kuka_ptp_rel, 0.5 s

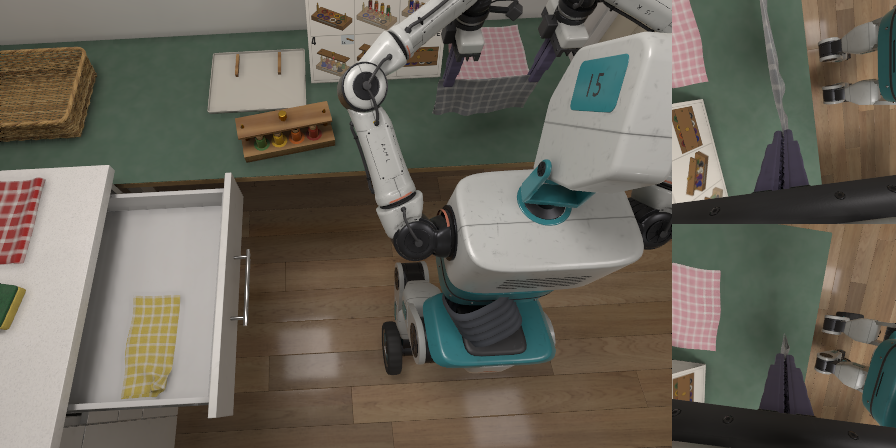R joints 137 20 -109 77 -48 100 -36, 444 -104 250, 0 0 -100, -100 0 0, 2. L joints 129 22 -97 77 124 -106 -32, 444 106 248, 0 0 -100, -100 0 0, 2. Torso joints 205. Base. Camera -257 404 1002, 40 0 -92, -5 -100 -2

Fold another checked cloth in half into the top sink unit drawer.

R: PTP_REL {A1 -0.02, A2 -0.06, A3 0.00, A4 -0.06, A5 0.00, A6 0.01, A7 0.00}
R: GRIP(0.0)
L: GRIP(0.0)
SET_base({forward 1.7, left 0.0, turn_left 1.21})
